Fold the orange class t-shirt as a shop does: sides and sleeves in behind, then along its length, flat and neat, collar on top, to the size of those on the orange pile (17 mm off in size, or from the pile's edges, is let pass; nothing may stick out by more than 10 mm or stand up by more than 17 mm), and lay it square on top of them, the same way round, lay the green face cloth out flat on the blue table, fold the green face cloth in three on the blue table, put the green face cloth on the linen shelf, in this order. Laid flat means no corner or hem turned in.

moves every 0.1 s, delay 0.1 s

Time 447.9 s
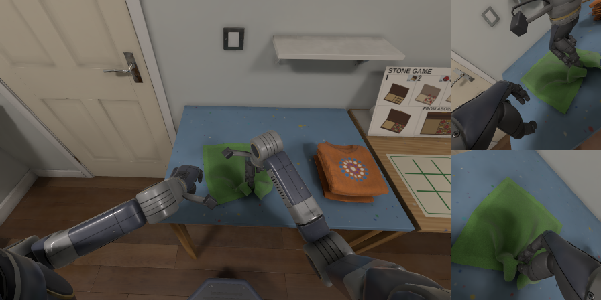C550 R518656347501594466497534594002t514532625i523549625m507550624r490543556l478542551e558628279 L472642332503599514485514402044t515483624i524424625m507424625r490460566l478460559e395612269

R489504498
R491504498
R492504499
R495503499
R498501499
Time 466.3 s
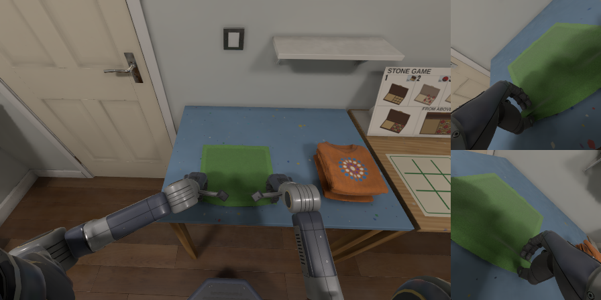C550 R539663337499600501497499600019t515526625i523559625m506560625r490540566l479539559e550636237 L475663338500600500493500400016t514471625i523440625m506441625r490460566l479460559e403616276

R500504503i501496500m500495500 L500503503t501494499i500504500m500504500
R500504503m500495500 L500503503t501495500i500506500m500505500
R500504502i500497500m500496500 L500504503t501498500i500506500m500506500
Ri500496500m500495500 Li500505500
Rm500496500 Li500506499m500506500
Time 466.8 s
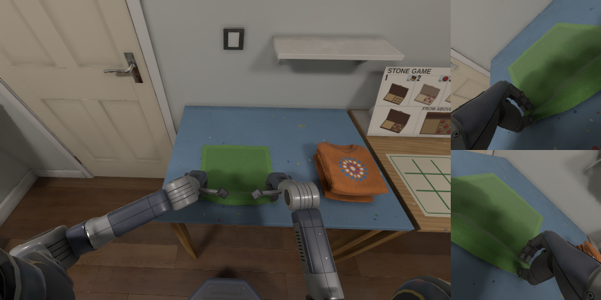C550 R539663338499600501497499600013t514525625i524553625m506553625r490540566l479539559e550636239 L475662340500600500493500400009t514471625i523448626m506446626r490460566l479460559e403616277

Ri500497500m500496500 L500503499i500506498m500506499
Ri500497500m500495500 Lm500506499
Ri500497500 Lt501489497m500503498
Ri500497500 Lt502482495i498505498m499505497r500500497l500500498
Rt501513498i499499499m500497498 Lt502477493i497508497m499507495
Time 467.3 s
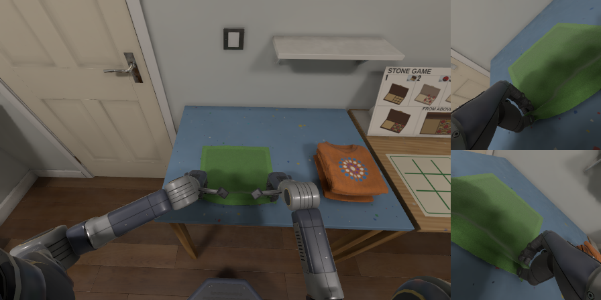C550 R539662338499600501497499600009t514524625i524548625m506548626r490540566l479539559e550636239 L475663339500600500493500400003t515469625i524451625m507450625r490460565l479460559e403616277

Rt502520495i498496498m499494496r500500497l500500497 Lr500500497l501500497
Rt503527492i498493497m499491494l501500497 Lr500500497
R501503499t503527491i498492496m498489494r500500497 Lt502479493l501499498
Rr500500497l501501498 Lr500500497l500500498
Rt502527491l501500498 Ll500500498
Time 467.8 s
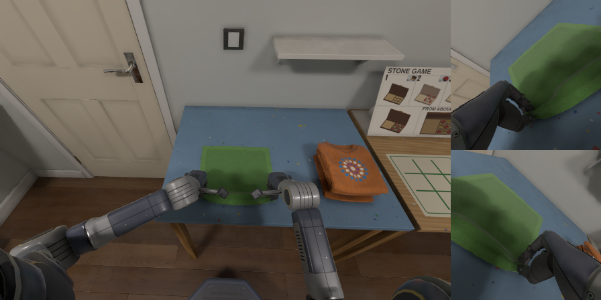C550 R539663338499600501497499600001t516530624i524546624m508547625r490540562l479540556e550636239 L475663339500600500493500400002t515468625i524452625m507450625r490460561l479460555e403616277

Rr500500497l500500498 Lr500499497l500500498
R500502499i496490496r500500497l500500498 Ll500499498
Rl500500498 Lr500499497l500499498
Rt501526491r500501497l500501498 Lr500499498l500499498
Rl500501498
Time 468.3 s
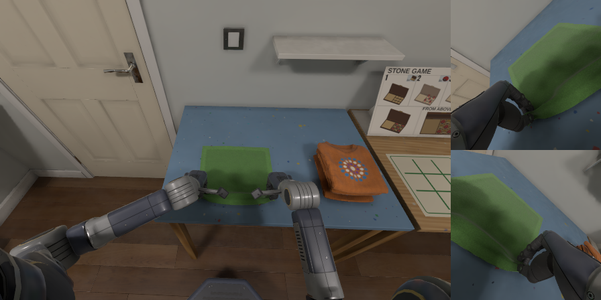C550 R539662338499600501497499600001t516531625i526547625m507547625r490540558l479540553e550636239 L475663339500600500493500400002t515468625i524452625m507450625r490459557l478459552e403616277

Lr500499499l500499499
Rr499501499l500501499 Lr499499499
R500500499498500500500 L500500500499500500500
R500495500496500499500r500502499 L500495501496500500500
R500489503494500499500 L500489503494500500500r500499500
R501484504492500499500 L499484505492500501500
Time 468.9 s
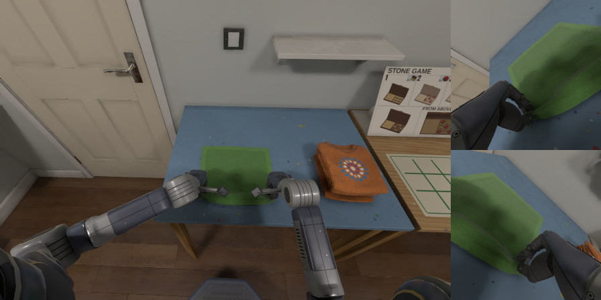C550 R539661338500600496497504600001t516531625i526547625m508547625r490542556l478541551e553636244 L475661339500600496493496400002t515468625i524452625m507451625r489458556l478458551e404615279

R501483505490500500500t501527490 L500483507491500501500
R501484507490500500500 L500484508490500501500
R501486509490500500500 L500486509490500501500
R501487510489500500500 L500487510490500501500
R501488511489500500500 L500488511490500501500
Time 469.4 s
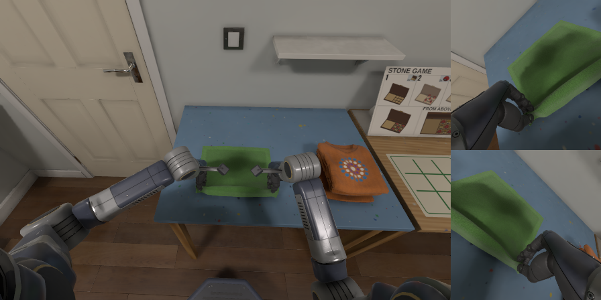C550 R539653341501598478497522598001t516531625i526547625m508547625r490543556l478541551e561633264 L475653343498598478493478403001t515468625i524452625m507451624r490457556l478458551e407609291

R501490512490500499500 L500490512490500501500
R501494513490500499500 L500493512490500501500e509485521
R501497513490500500500 L500497512490500501500e510486519
R501499513490500500500 L500500513490500501500e512488517
R501501513490500500500 L501501513490500500500
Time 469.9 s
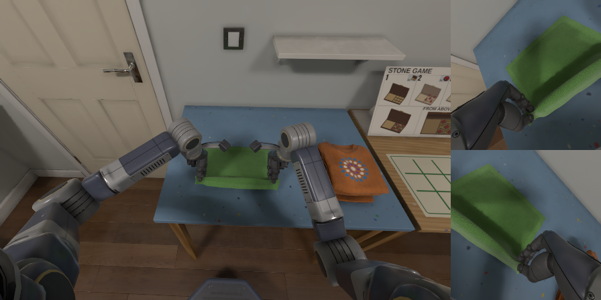C550 R539649348502591459498541591000t516532625i526547625m508547625r490543556l478541551e564625282 L475649349497591459493459409001t515468625i524452625m507451624r490457556l478458551e412602301

R500503512491500500500 L500503513491500500500
R500505512492500500500 L500504512491500501500
R500505510493500500500 L500504510492500501500
R501504507494500500500 L501504508495500500500
R500502504 L500503505497500500500
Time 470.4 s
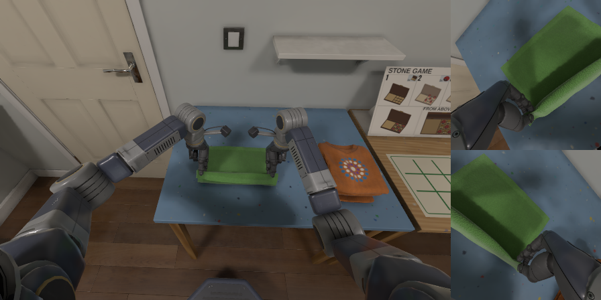C550 R539651354502583444498556583000t516532625i526547625m508547625r490543556l478541551e563618292 L475651355496583444494444418001t515468625i524452625m507451624r490457556l478458551e420598307

R500500501499500500500
hold
hold
hold
hold
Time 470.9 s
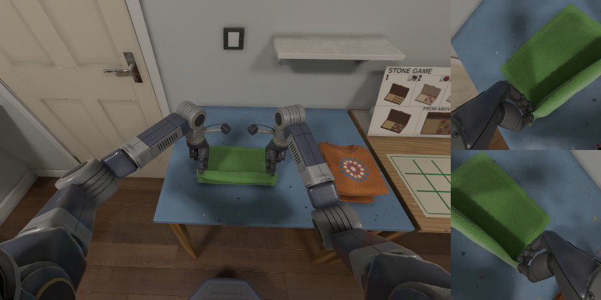C550 R539651355502582442498558582000t516532625i526547625m508547625r490543556l478541551e563618293 L475652356496582443494442418001t515468625i524452625m507451624r490457556l478458551e420598308

hold
L500500499
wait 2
R501502501499500500500 L500501501499500500500
R501504503497500500500 L500503503497500501500
R500506505495500500500 L500506504495500501500
R500508506495500500500 L500507505494500501500
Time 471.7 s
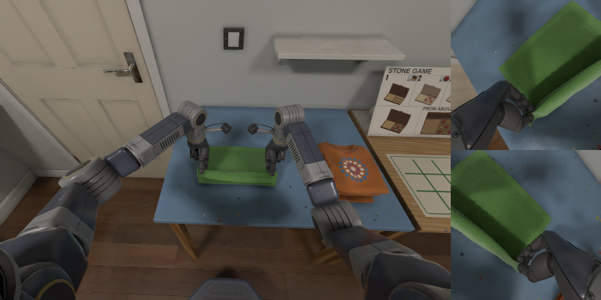C550 R540653356502579439498561579000t516532625i526547625m508547625r490543556l478541551e562616295 L475653358495579439494439421001t515468625i524452625m507451624r490457556l478458551e423597310

R501509505495500500500 L500508505495500500500
R501509504495500500500 L500508503495500500500
R500509502495500500500 L500509502495500501500
R500508501496500500500 L500508501496500501500
R500506501497500500500 L500506500497500500500
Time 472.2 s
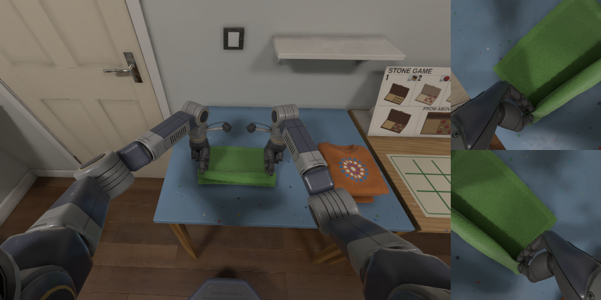C550 R540658358502572431498569572000t516532625i526547625m508547625r490543556l478541551e560611300 L475658360495572431495431428001t515468625i524452625m507451624r490457556l478458551e430596312

R500504500498500500500 L500504500498500500500
L499502500499500500500
hold
R500499499500500500500
hold
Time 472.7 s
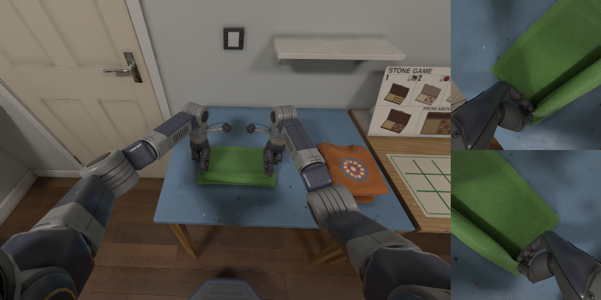C550 R540660359502571430498571571000t516532625i526547625m508547625r490543556l478541551e559610301 L475659360495571430495429429001t515468625i524452625m507451624r490457556l478458551e432595313

hold
Rt502526491
Rt501520494i496495498m498495496r499499502l500500501 Lt502483495i498503498m499502498r500501502l500501501
Rt500509498i498506501m499506499r500499504l501497503 Lt501492498i500492501m499494500r500501503l501501503
Rt499502500i499512502m499512500r500499506l501498505 Lt500499499i501488500m500489501r500502508l501503506
Rt499500499i501514500m499513500r500499505l500499504 Lt500501500i500489500m500489501r500502507l501502507
Ri499513499m499511501l500500503 Lt500503500i500491499m500492501
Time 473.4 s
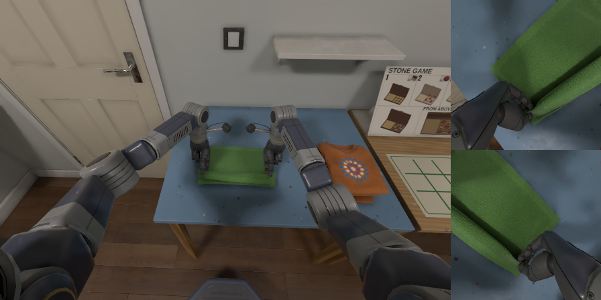C550 R540660359502571429498571571005t515534625i524552626m507556625r490541561l479539555e559610301 L475659360495571430495430429007t515465624i524443625m506443625r490459561l479460555e432595313

Rt500498500i500508498m500504500r500500502 Li500497500m500497500r500501503
Ri500503499r500500502l500500502 Lr500500502l500500501
Rr500500502 Lm500501500
Ri500499500r500500502l500500502 Li500501500
hold
Rm500500501r500499501l501500501
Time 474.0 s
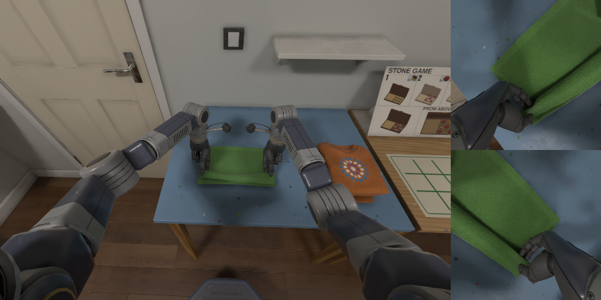C550 R540659359502571430498571571014t515532624i524561625m506561626r490540566l479539559e559610301 L475659360495571430495430429013t515468624i524439625m506439625r490460566l478461559e432595313

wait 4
L500499498
hold
hold
hold
R500499499502500500500t500492500i500508501m500510500 L500499500502500500500t500509500i500491500m500491500
R500498499506500500500t500483500i500517501m500521499 L500498501506500500500t500517500i500483500m500482500
R500496500510500500500t500478500i500521500m500528498 L500496500510500499500t500522500i500478500m500479500
R500495499512500500500t500484500i500516500m500528498 L500494499512500499500m500479500e480504492
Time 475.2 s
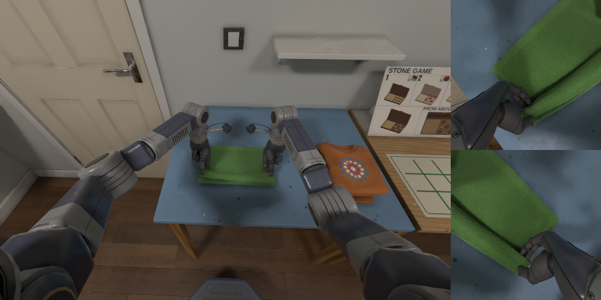C550 R540659359502575434498566575035t515522625i524572626m506571625r490540566l479539559e561613298 L475659361495575434495434425035t515478624i524427625m506429625r490460566l478461559e428597311

R500495498514500500500i500512499m500523497 L500494498514500499500i500490500m500483500
R500495497515500500500i500508499m500516498 L500494498515500499500i500494500m500488499
R500494496517500500500m500509499 L500494496516500498500i500498500
R499493494518500501500i500499500m500502501 L499494493518500498500i500501500m500503500
R499494492518500501500i500497501m500490503 L500494492518500498500m500507501
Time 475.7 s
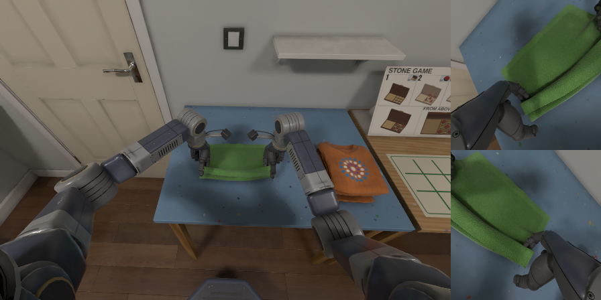C550 R540656359502591459498541591069t515509625i524588625m506599622r490540566l479539559e563624284 L475656360497591458493458409065t515491624i524414625m506408624r490460566l478461559e416602303

R500495492518500500500m500487503 L500495492518500499500
R500497492517500500500i500498500m500488502 L500497492517500499500e485510481
R499498491516500500500i500499500 L500498491516500498500
R499499491515500500500 L500499491515500498500
R500500492513500500500 L500500492513500499500
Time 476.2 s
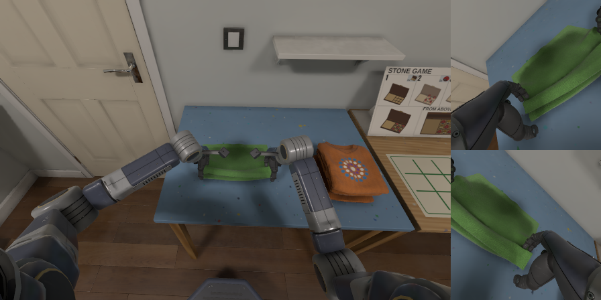C550 R539655356501600490497510599060t515509625i524584625m506585625r490540566l479539559e561633265 L476655358500600490493490401061t515491624i524415625m506415625r490460566l478461559e408609291

R500501494511500501500 L500501493511500500500
R500501495509500501500 L500501495509500500500
R500501497506500500500 L500501497505500499500
hold
R500500499
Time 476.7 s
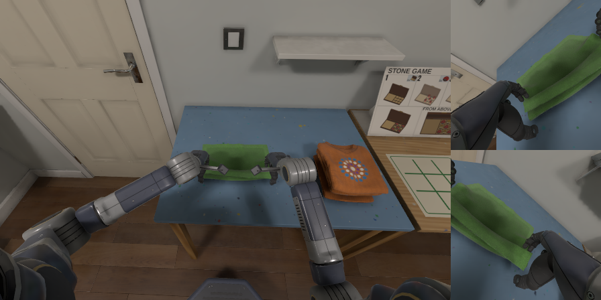C550 R539655355500600507497493600060t515509625i524585625m506584625r490540566l479539559e558635255 L476655356501600506493507400061t515491624i524415625m506415625r490460566l478461559e406613285

hold
R500499499 L501499499
R498498499500498502500 L504497499501502499500
R496497499501497504500 L508496500502503497500
R494497500503495505500 L511496501502505495500e498499500
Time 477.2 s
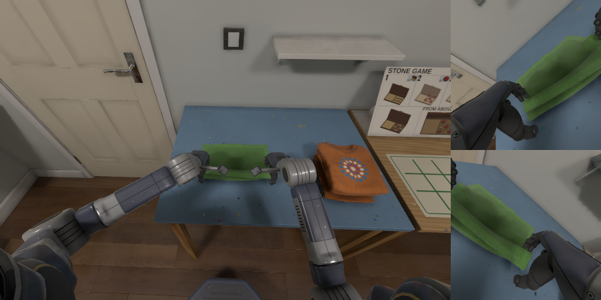C550 R539655355498600507496493600060t515509625i524585625m506584625r490540566l479539559e558635255 L477655356502600507491507401061t515491624i524415625m506415625r490460566l478461559e406613285

R491498500503494506500 L513496502503506493500e497498500
R490499500502494507500 L513497502503506493500
R490500501502494507500 L514499502502506494500
R490501502502494506500 L514501503502506494500
R490502503502494505500 L513501504502506494500
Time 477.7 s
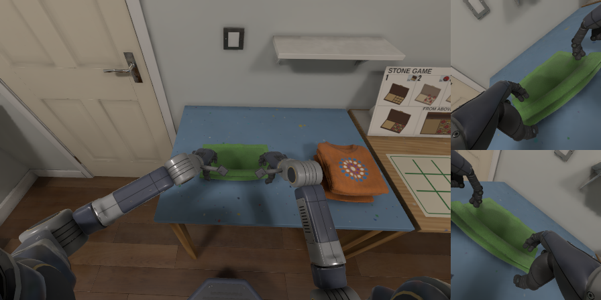C550 R533654356485598511486487598060t515509625i524585625m506584625r490540566l479539559e557635253 L485654358514598511481513403061t515491624i524415625m506415625r490460566l478461559e406613284

R490503504502494505500 L512503504501506495500
R491505503501494505500 L510505504501506496500
R493505503501495503500 L508505504501504497500
R495504502501497502500 L506504503501503497500
R497502501 L503502501
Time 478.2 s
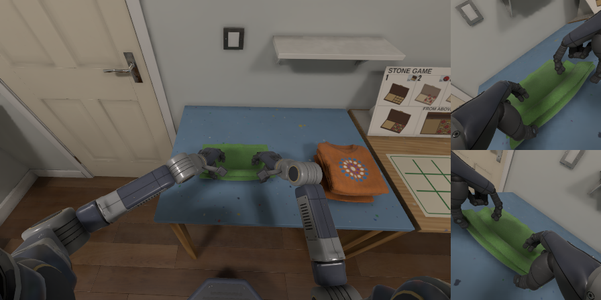C550 R528657358477597511477484596060t515509625i524585625m506584625r490540566l479539559e558635255 L491656361523597511473517405061t515491624i524415625m506415625r490460566l478461559e406613285

hold
hold
hold
R500500500 L500500501
R500500503 L500501503
R500500505501500500500 L500501505
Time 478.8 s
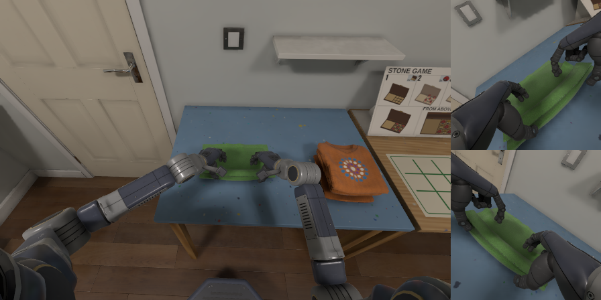C550 R527657359476596511477483596060t515509625i524585625m506584625r490540566l479539559e558635256 L491657362524596511472518406061t515491624i524415625m506415625r490460566l478461559e407613286

R500500506 L500501507
R501500507 L501501507500500500500
R501500508 L501501507
R500500507 L500500507
R500500507e507497509 L500500506
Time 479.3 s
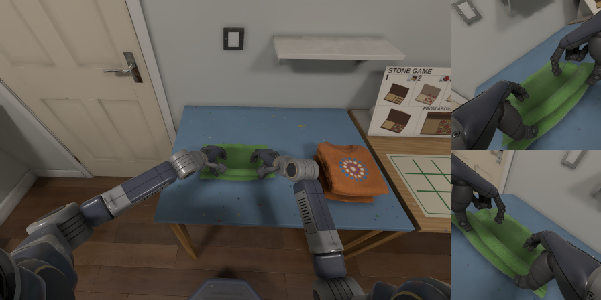C550 R527658363476596511477483596060t515509625i524585625m506584625r490540566l479539559e560634259 L491658366524596510472517406061t515491624i524415625m506415625r490460566l478461559e408612289

R500500507 L500500506
R501500508 L500500506
R500500508 L500500506
R500500508 L501500506
R500500507 L501500506
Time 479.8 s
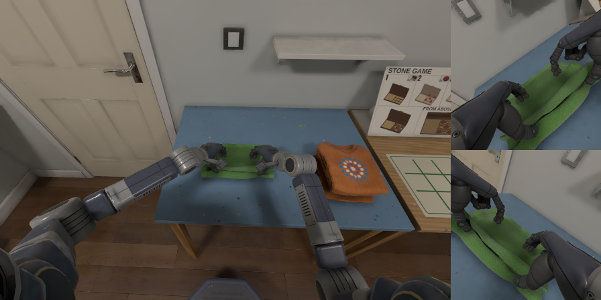C550 R527658368476596511477483596060t515509625i524585625m506584625r490540566l479539559e562633264 L491658370524596510472517406061t515491624i524415625m506415625r490460566l478461559e409610291

R501500507 L500499506e501494508
R501500508 L500499506
R500500508 L500500506
R500500507 L500500505
R500500507t500500499 L500500505
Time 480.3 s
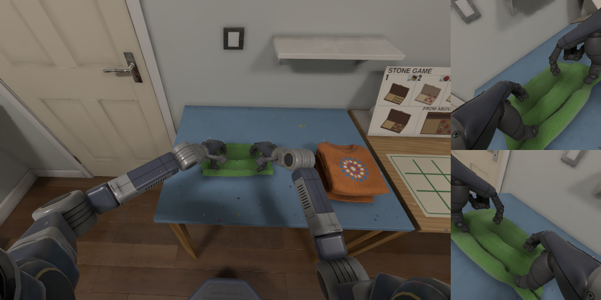C550 R527658372476596511477483596060t515509625i524585625m506584625r490540566l479539559e563631268 L491658373525596510472517406061t515491624i524415625m506415625r490460566l478461559e410608294

R500500507 L500500505
R501500506 L501500504
R501500505 L500500503
R500500503 L500500502
R500500501
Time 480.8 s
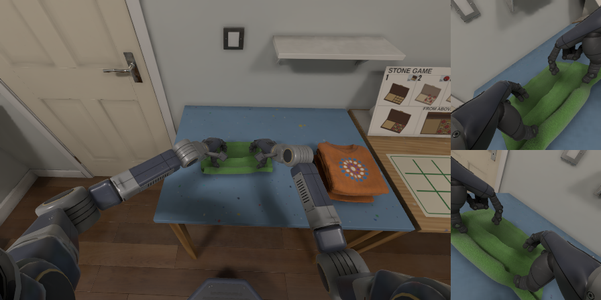C550 R528659376476596511477483596061t515509624i524585625m506584625r490540566l479539559e564630271 L491658376524596510472517405061t515491624i524415625m506415625r490460566l478461559e411607296

Rt499501501
Lt500499500
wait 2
R500499495 L500499495
R499497491t500501500 L500497491
R500495487t500501500 L499495487
